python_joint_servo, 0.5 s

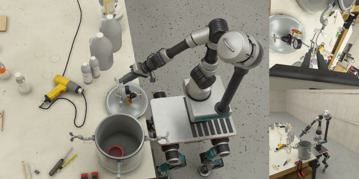R joints -19 -8 -28 142 -43 -2 116, 475 -60 1160, 72 -4 -69, 69 15 71, 23. Torso joints 277. Camera 589 1021 2845, -9 -51 -85, -99 14 2
arm.servo_j([-0.337, -0.148, -0.492, 2.486, -0.753, -0.027, 2.023])
arm.gripper.move(0.023)
torso.move(0.277)

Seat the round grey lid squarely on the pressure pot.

arm.servo_j([-0.172, 0.001, -0.358, 2.474, -0.549, -0.207, 1.849])
